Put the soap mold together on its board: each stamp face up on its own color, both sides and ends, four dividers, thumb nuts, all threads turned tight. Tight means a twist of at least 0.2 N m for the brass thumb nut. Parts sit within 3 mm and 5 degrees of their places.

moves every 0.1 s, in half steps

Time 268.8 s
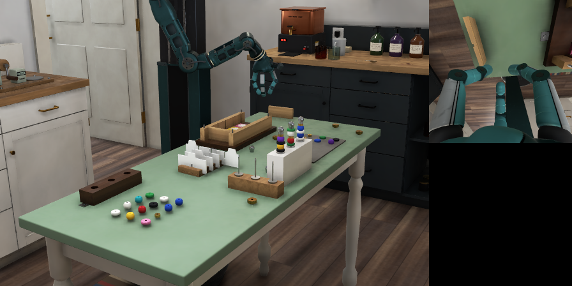C518 R554634843505600501406505466035t500474652i522513653m478513652e470600840

R498500497 B513501541
B514501547
R499502498 B515501552
B516501558
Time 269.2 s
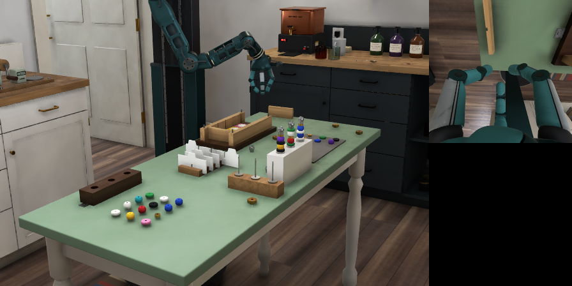C518 R552634854505600502412505452035t500474652i522513653m478513652e471600838

B519502566
B520502568
B520502568
B521502571
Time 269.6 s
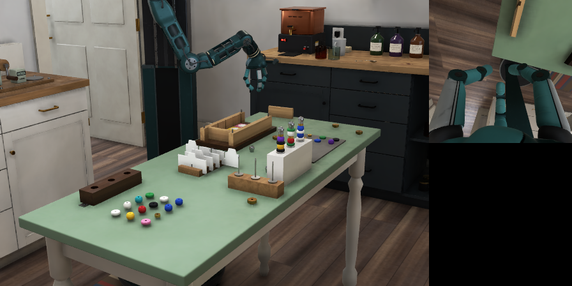C518 R547634869505600503425505434035t500474652i522513653m478513652e471600836

B521502575
R500502500 B521502577
B522502579
B523502581
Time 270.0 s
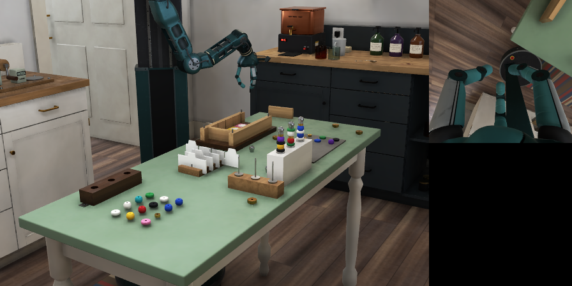C518 R540634883504600504441505419035t500474652i522513653m478513652e473600833

B523502581
B523502581
B523502580
R496506501500498500500 B523502580
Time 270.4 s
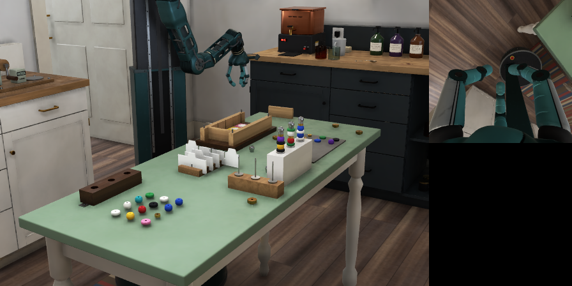C518 R529635895502600505463505407035t500474652i522513653m478513652e474600831

B521502578
B520502576
B520502573
B520502570
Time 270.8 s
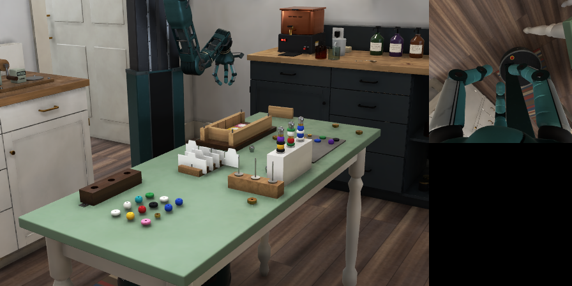C518 R510635907502600505490505401035t500474652i522513653m478513652e474601828

B519502566
B517502562
R503504502 B516501557
B514501552
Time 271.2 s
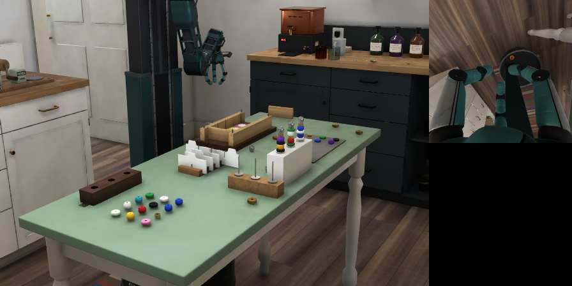C518 R498635910500600505509505401035t500474652i522513653m478513652e477601827

B513501547
R494498498 B512501542
R490498499500500500500 B510501536
B508501530
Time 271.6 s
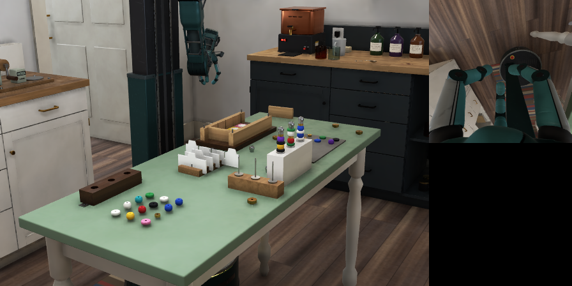C518 R490634911499600505521506402035t500474652i522513653m478513652e479601827

B506501525
R501502499 B504501520
B502501513
hold
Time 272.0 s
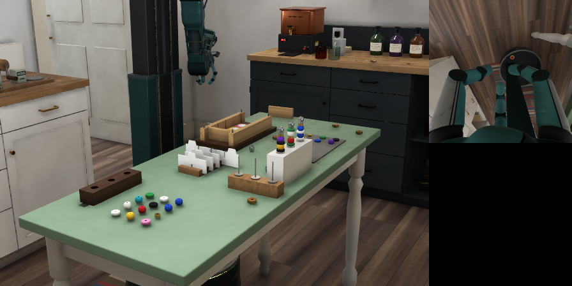C518 R487635912499600505525505403035t500474652i522513653m478513652e479601827

hold
hold
hold
hold
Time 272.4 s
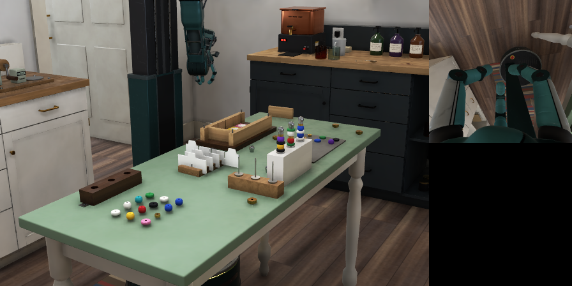C518 R486635912499600505525505403035t500474652i522513653m478513652e479601827

hold
hold
hold
hold
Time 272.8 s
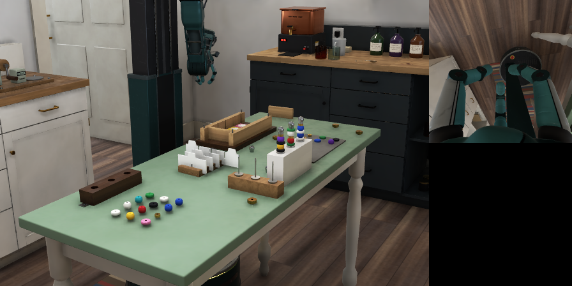C518 R486634912499600505526505403035t500474652i522513653m478513652e479601827

R499486496 B500500500
R506470495
R529468493500498500500
R554474489499496501500
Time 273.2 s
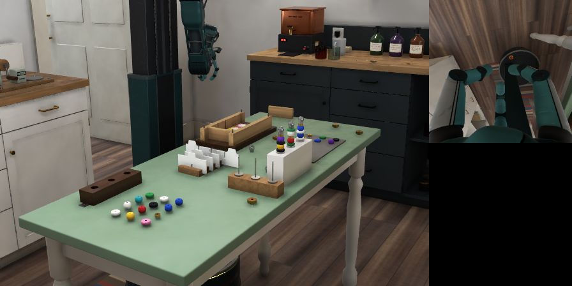C518 R490629911499600505527505404035t500474652i522513653m478513652e480600828

R579484483496496501500
R593494478496494501500
R598498471497494500500
R597500464497494500500
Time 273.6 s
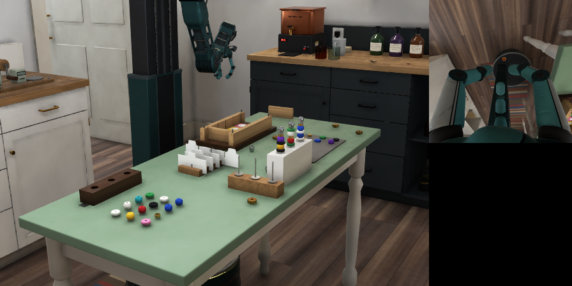C518 R511627906498600503531503405035t500474652i522513653m478513652e489599830

R593502459496494501500
R591502455497494503500
R590506451497492500500
R588510448497492500500
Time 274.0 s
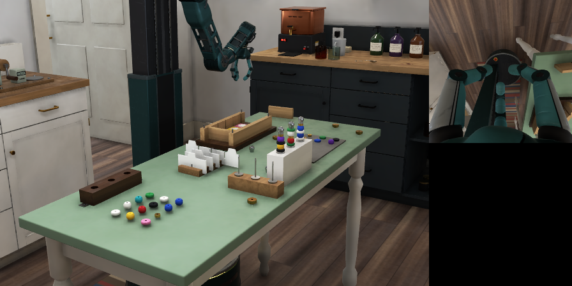C518 R531628897497600500536501407035t500474652i522513653m478513652e499597828

R584514443496494501500
R579516439496494501500
R575518434497494500500
R571522430497494500500
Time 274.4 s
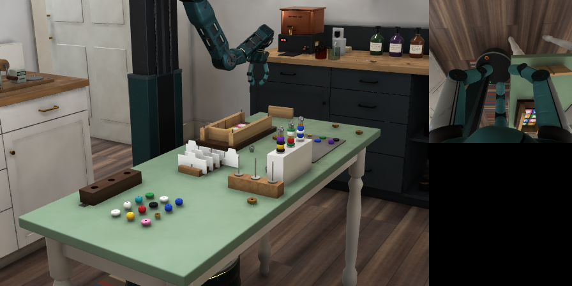C518 R547631885496600498540500408035t500474652i522513653m478513652e508595825

R567524428497494500500
R565526425497494500500
R562530422496494501500
R555532421496494501500
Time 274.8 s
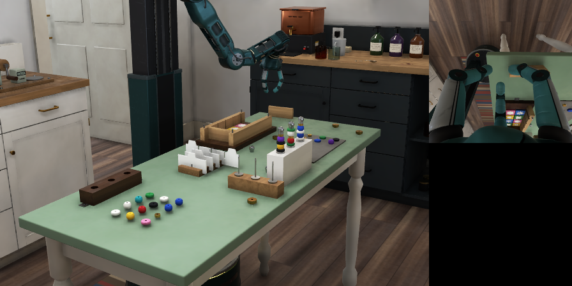C518 R564638867495600495544498410035t500474652i522513653m478513652e515593819

R548530422497494500500
R542528427496496498500
R531526436496496498500
R521522449
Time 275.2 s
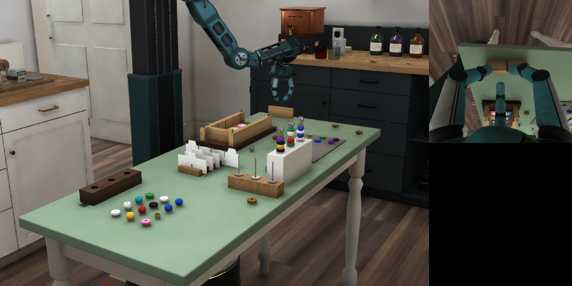C518 R573644853495600492548496412035t500474652i522513653m478513652e520592814

R513518467500498500500
R505512482
R500506492
R497502494
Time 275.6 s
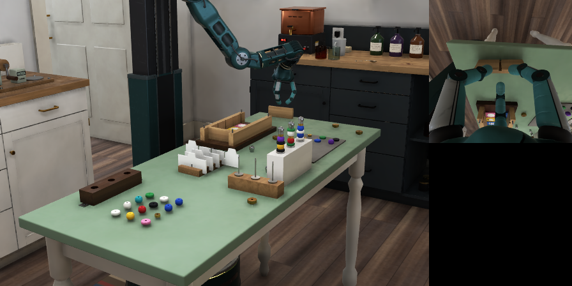C518 R574647849495600492548496413035t500474652i522513653m478513652e521592812

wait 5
R494498497
hold
hold
hold
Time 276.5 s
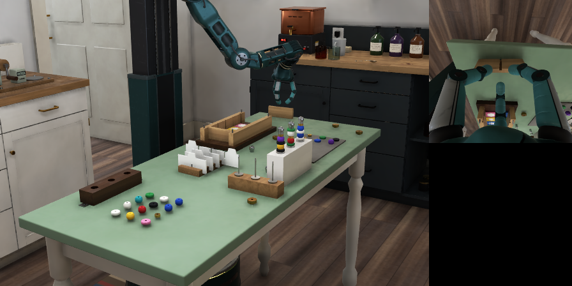C518 R574646849495600492548496412035t500474652i522513653m478513652e521592812

hold
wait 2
R497510497500498500500
R497520497
R497526497
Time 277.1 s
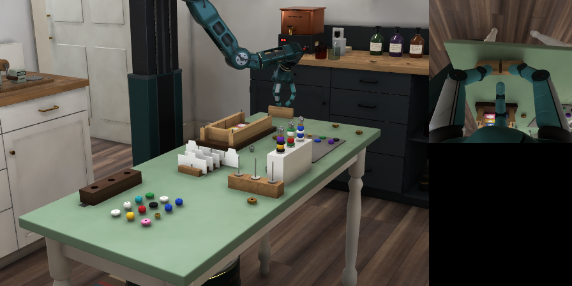C518 R574649849495600492549496413035t500474652i522513653m478513652e521592812

R497528500
R496526498
R496522498t500502500i497499500m502499500
R496516496t500504500i496497500m504498500
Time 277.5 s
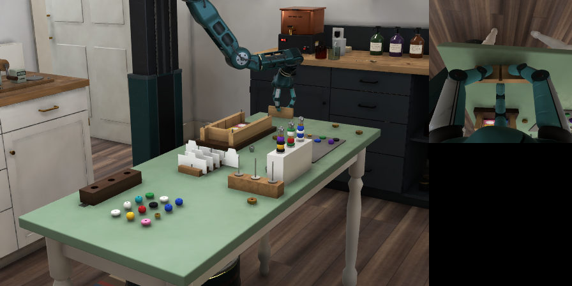C518 R574654849495600492549495413035t500474652i522513653m478513652e521592812

R496508496t500504500
R496504496t500504500i495497500m504498500
Rt500504500i495497500m504498500
Rt500504500m504498500
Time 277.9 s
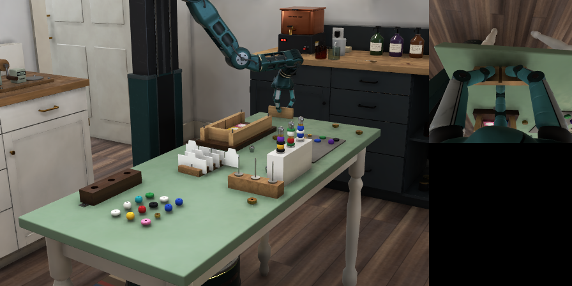C518 R574656849495600492549495413022t500480652i516509653m483510652e521592812

R496498498t500504500i495497500m504498500
Rt500504500i495497500m504498500
Rt500504500i499499499m499500500
Rt500505500i500500499
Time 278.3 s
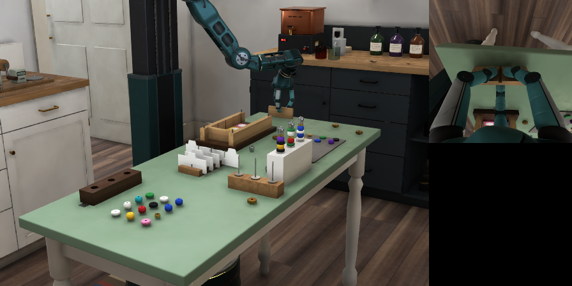C518 R574656849495600492549495413017t500484652i513508653m483510653e521592812

Rt500505500
Rt500505500
Rt500505500
Rt500502499i497498499m505497498
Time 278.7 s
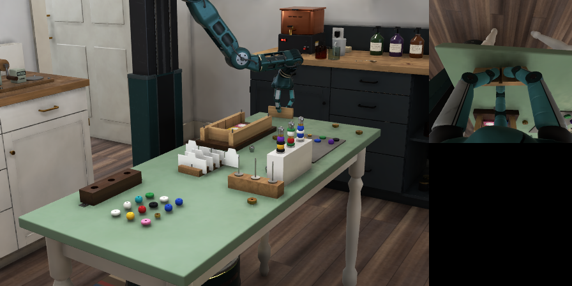C518 R574656849495600492549496413015t500489653i514508652m482510653e521592812

Rt500506496i491495495m511494494
R497496497t500510494i486492492m517490491
R496484496500498500500t500511493i486492491m518490490
R493470493499492499500i490494494m518490490
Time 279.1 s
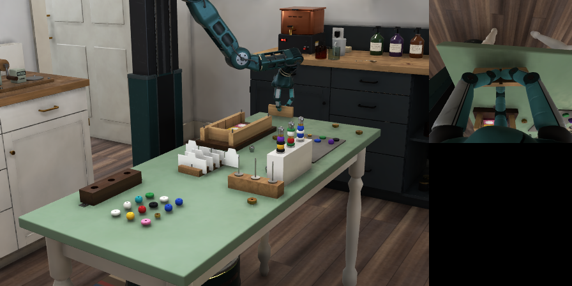C518 R574653849495600492550495414008t500492650i508505649m483510652e521592812

R489468485500478497500t500509495i491495495m517490491
R492470483503466494500t500508496i492496496
R519474491508462479500i491496496
R547478501513460461500i491496495
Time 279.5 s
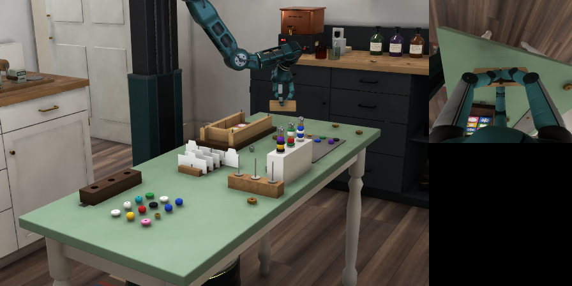C518 R577647847509600496569491429007t500492650i508504650m483510652e520593811

R556478506511458452500i491497495m518489490
R554474503505456452500t499508496i491497495m518489490
R545474497498454453500t499508496i491497495m518489490
R540474491492452453500t499508496i491497495m518489490
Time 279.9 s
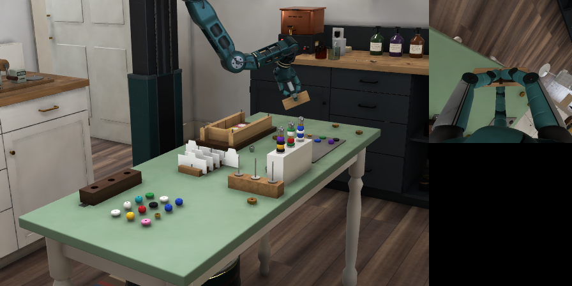C518 R590641848543590508582465455007t500492651i508504650m483510652e516595810

R536474486487452455500t499508495i491498495m518489490
R531474483481452461500t499508496i491498496m518489490
R524474479475450463500t499508496i491498496m518488490
R518476473469450466500t499508496i491498496m518488490
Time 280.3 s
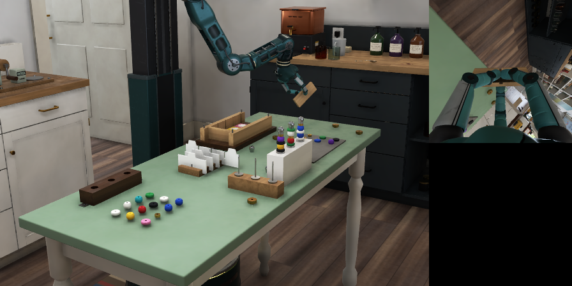C518 R597635845563576515577437493007t500492651i508504650m483510652e512597809

R511478468466452471500t499508496i491499496m518488490
R506480465463452474500t499508495i491499495m518488489
R500482462459452478500t499508495i491499495m518488489
R495484459456452484500t499508496i491499496m518488490
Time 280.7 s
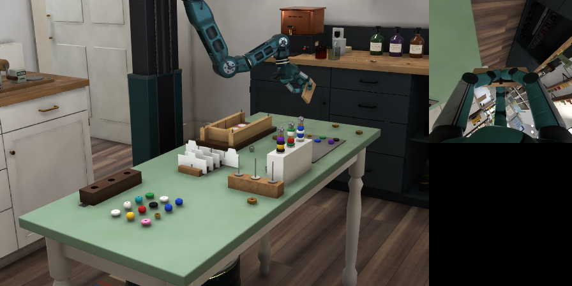C518 R599631837570569519559429539007t500492651i508504650m483510652e508600808

R487486455454454491500t499507496i491499496m518488489
R480490451452456495500t499507496i491500496m518488489
R471492448450458499500t498507496i492500496m518488489
R462492443447458504500t498507496i492500496m518487489
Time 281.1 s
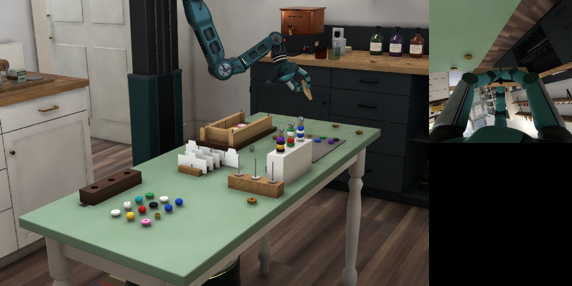C518 R595628828567572517540446574007t500492651i508504650m483510652e503602806

R451494439448458512500t498507496i492500497m518487489
R438498437451460517500t498507496i492501497m518487489
R423502435455460522500t498507496i492501497m518487489
R408506435459458529500t498507496i492501497m518487489
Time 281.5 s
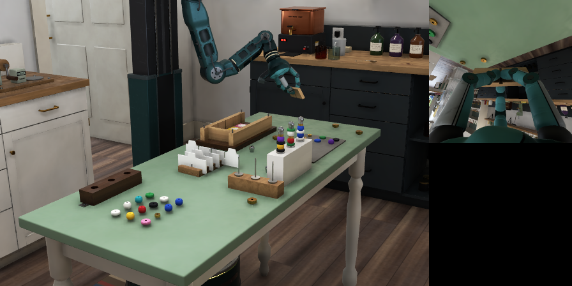C518 R579628813551586506513486598008t500492651i508504650m483510652e495605803

R395510438469460534500t498507496i492501497m518487489
R387514443477462537500t498507496i492501497m518487489
R382520450487462539500t498507496i492502497m518487489
R385522459495464539500t498507496i492502497m518487488
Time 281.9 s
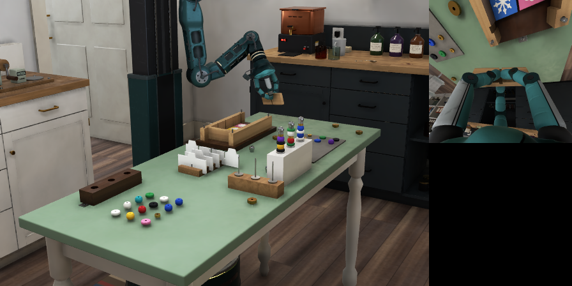C518 R557630803528596503488500599008t500492651i508504650m483510652e481607797

R397520467500470535500t498507496i492502497m518487488
R415520472503472530500t498507496i492502497m518486488
R445518475501472518500t498507496i492503497m518486488
R474516477501472507500t498507496i492503497m518486488
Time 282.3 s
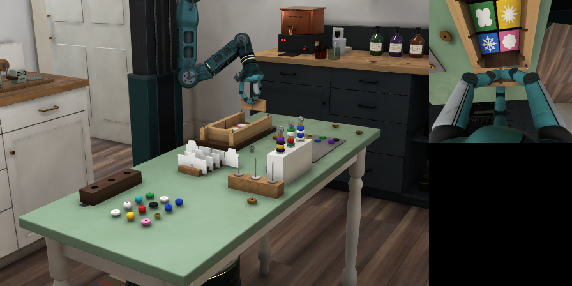C518 R537635797506600507464495593008t500492651i508505650m484510652e469607794

R488518484501480501500t498507496i492503497m518486488
R494518487500488500500t498507496i492503498m518486488
R498512491t498507496i492503498m518486488
R499506496500498500500t498507496i492504498m518486488
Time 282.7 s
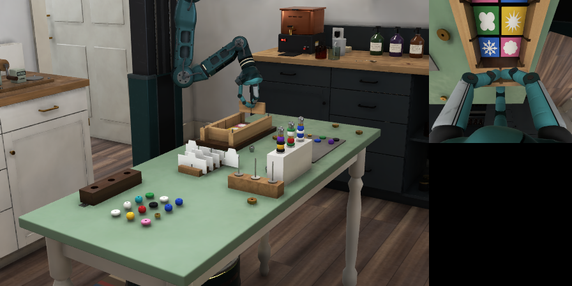C518 R536637795505600508457495590008t500492651i508505650m484510652e464607794

Rt498507496i492503497m518486488
R499502496t498507496i492504497m518486488
Rt498507496i492504498m518486488
Rt498507496i492504498m518486488
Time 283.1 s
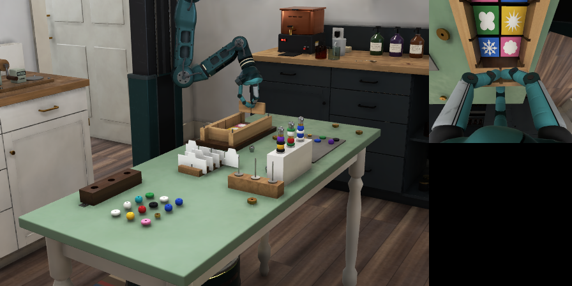C518 R536637796505600508456495590008t500492651i508505650m484509652e464607793

R499502493t498507496i492504498m518485488
R500504492t498507496i492504498m518485488
R500504492t498507496i492504498m518485488
Rt498507496i492504498m518485488
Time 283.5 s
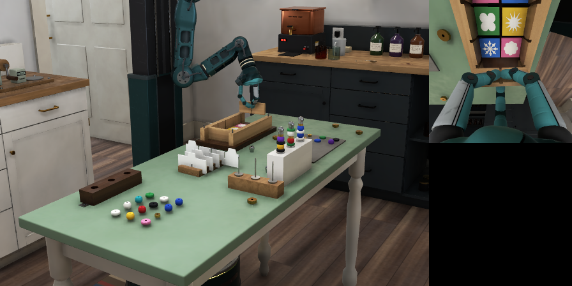C518 R536637795505600508456495590008t500492651i508505650m484509652e464607794

Rt498507496i492504498m518485488
Rt498507496i492504498m518485488
Rt498507496i492504498m518485488
Rt498507496i492504498m518485488
Rt498507496i492504498m518485488
Rt498507496i492504498m518485488
Rt498507497i492504498m518485488
Rt498507497i492504498m518485488
Rt498507496i492504498m518485488
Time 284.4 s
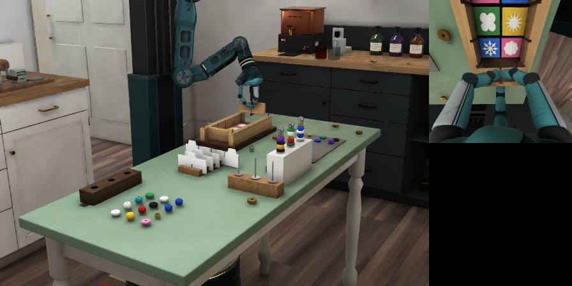C518 R536637795505600508456495590008t500492651i508505650m484509652e464607794

R499504496t498507496i492504498m518485488
R499508496501502504500t498507496i492504498m518485488
R497510494500502506500t498507496i492504497m518485488
R500508494t498507496i492504497m518485488
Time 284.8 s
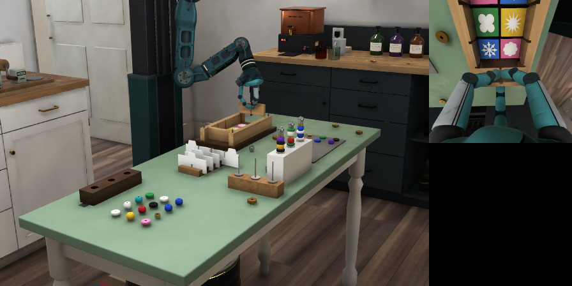C518 R536638795503600508457494590008t500492651i508505650m484509652e465607794

R499508496t498507496i492504497m518485488
R499510496t498507496i492504498m518485488
R497510494t498507496i492504498m518485488
R497510494t498507496i492504498m518485488
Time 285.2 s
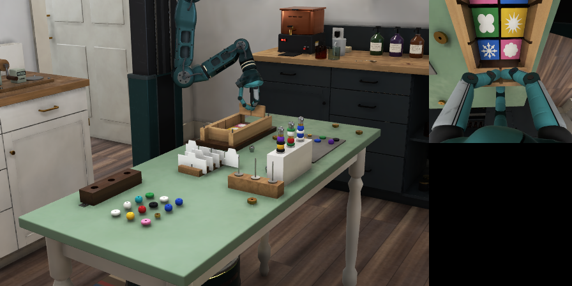C518 R536640795502600507457494590008t500492651i508505650m484509652e464607794

R499508496t498507496i492504498m518485488
R499506496t498507496i492504498m518485488
Rt498507496i492504498m518485488
Rt498507496i492504498m518485488
Rt498507496i492504498m518485488
Rt498507496i492504498m518485488
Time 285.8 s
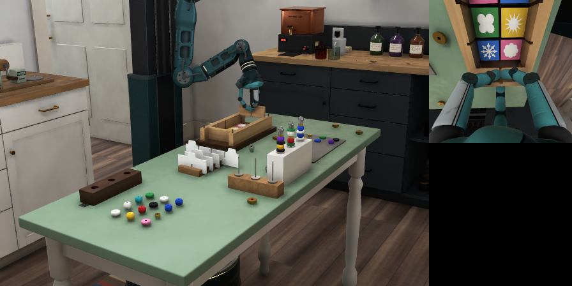C518 R536641795502600507457494590008t500492651i508505650m484509652e464607794

Rt498507496i492504498m518485488
Rt498507496i492504497m518485488
Rt498507496i492504497m518485488
Rt498507496i492504497m518485488
Rt498507496i492504498m518485488
Rt498507496i492504498m518485488
Rt498507496i492504498m518485488
Rt498507496i492504498m518485488
R499504496t498507496i492504498m518485488
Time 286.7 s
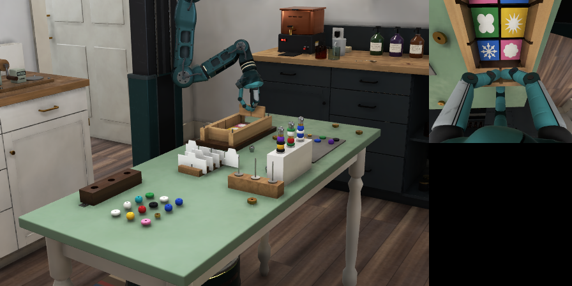C518 R536641795502600507457494590008t500492651i508505650m484509652e464607794

R499504496499500501500t498507496i492504498m518485488
R499506496t498507496i492504498m518485488
R499510496t498507496i492504498m518485488
R499512496t498507496i492504498m518485488
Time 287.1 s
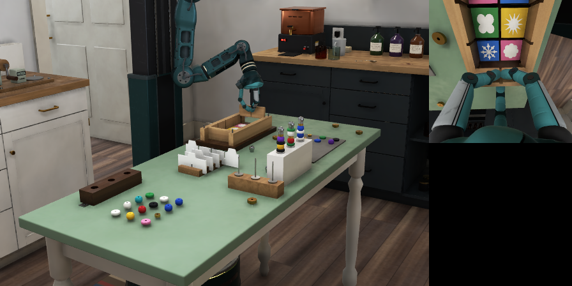C518 R536642795502600507457495590008t500492651i508505650m484509652e464607794

R499514496t498507496i492504498m518485488
R497514494t498507496i492504497m518485488
R497514494t498507496i492504497m518485488
R499514496t498507496i492504497m518485488
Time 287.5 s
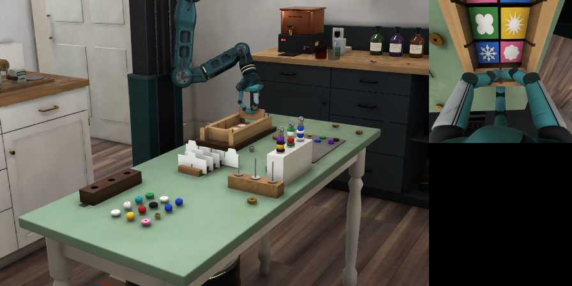C518 R536644795502600507457495590008t500492651i508505650m484509652e463607793

R500514494t498507496i492504498m518485488
R500512494t498507496i492504498m518485488
R499512496t498507496i492504498m518485488
R499514496t498507496i492504498m518485488
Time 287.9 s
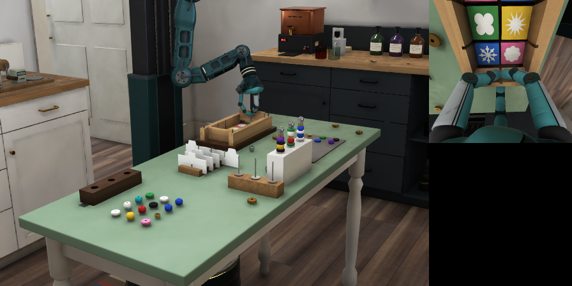C518 R536646795502600507458495590008t500492651i508505650m484509652e462607793

R499514496t498507496i492504498m518485488
R499514496t498507496i492504498m518485488
R497514494t498507496i492504498m518485488
R497514494t498507496i492504498m518485488
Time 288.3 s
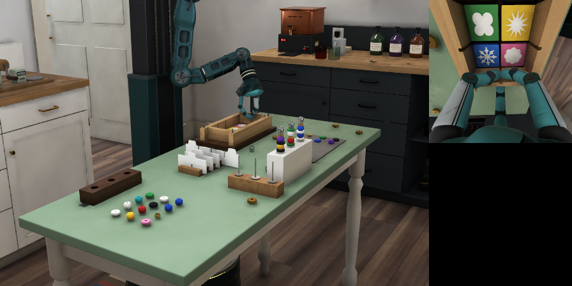C518 R536649795502600507457495590008t500492651i508505650m484509652e462606793

R499512496t498507496i492504498m518485488
R499514496t498507497i492504498m518485488
R499512496t498507496i492504497m518485488
R499508496t498507496i492504497m518485488
